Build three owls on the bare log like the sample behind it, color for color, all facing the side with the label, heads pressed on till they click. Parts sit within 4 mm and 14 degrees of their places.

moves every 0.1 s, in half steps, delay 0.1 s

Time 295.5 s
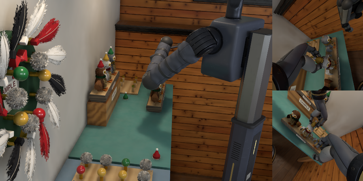C521 R581639733500600500400500497014t514526625i515568625m506543574r490541566l479539559e684584745 L542647715502600499535498406021t516473624i523436625m507437625r490457556l478458551e526631623

L499508498
L499510498
L500510500
L500510500
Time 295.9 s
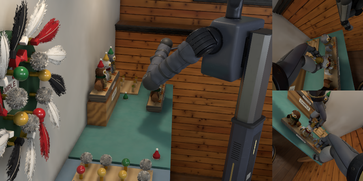C521 R581639733500600500400500497014t514526625i515568625m506543574r490541566l479539559e684584745 L543649715502600499535499406021t516472624i523436625m507437625r490457556l478458551e526632622

L500508500
L500506500
hold
hold
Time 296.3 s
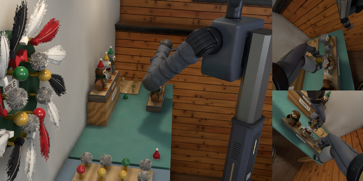C521 R581639733500600500400500497014t514526625i515568625m506543574r490541566l479539559e684584745 L543650715502600499535499406021t516473624i523436625m507437625r490457556l478458551e526632622

L500500500t500495499i500503499m500502499
Lt499500500i500500501m500500501
Lt500501500i500498500m500498500
Lt500502500i500497500m500497500
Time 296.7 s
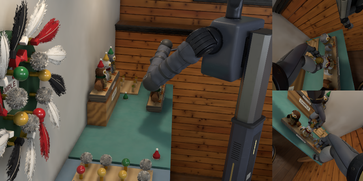C521 R581639733500600500400500497014t514526625i515568625m506543574r490541566l479539559e684584745 L543650715502600499535499406023t515474624i524435626m507436625r490457556l478458551e526632622

Lt500503500i500496500m500496500
Lt500506500i500493500m500493500r500501502l500501501
L500498500t500504500r500501504l500500503
L500492500t500505500i500494499m500493500l500501504
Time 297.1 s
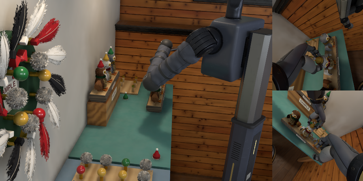C521 R581639733500600500400500497014t514526625i515568625m506543574r490541566l479539559e684584745 L543650715502600499535498406034t515479624i524429626m507430625r490458557l478459552e526632622

L500476500t500505500i500494499m500493500r500501506
L498458496i500495500r500501505l501502504
L492440490497498499500r500501505e481474516
L479436474492498497500r500500502l501501503e455454507
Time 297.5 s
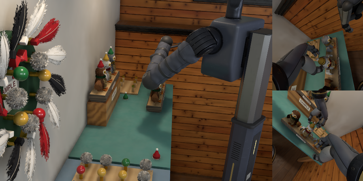C521 R581639733500600500400500497014t514526625i515568625m506543574r490541566l479539559e684584745 L542644715502600499536498407046t515484624i524423625m507422625r490459564l478460557e525631623

L460448449485498495500r500500501e429438484
L446464425480496493500e432450461
L439482408478494489500l500500501e451476444
L440496401478494489500e464492433
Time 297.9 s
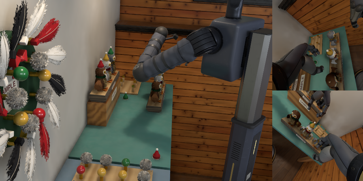C521 R581640733500600500400500497014t514526625i515568625m506543574r490541566l479539559e684583745 L533634702506599488538486408047t515484624i524422625m507422625r490460566l479461559e513620621

L445506397479494491500e456480419
L451514395480494493500e454472409
L454518393482494492500e459466400
L461522393484494492500e472472395
